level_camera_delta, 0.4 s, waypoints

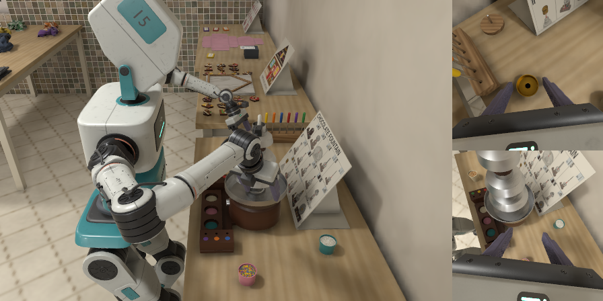R 106 659 868, 24 86 44, 87 0 -49, 80. L 116 881 1522, 44 87 -23, -47 0 -88, 82. Base. Camera 910, 0 51 86, 100 0 0

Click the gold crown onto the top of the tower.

R500500500 L500500500500500500460 B500500500
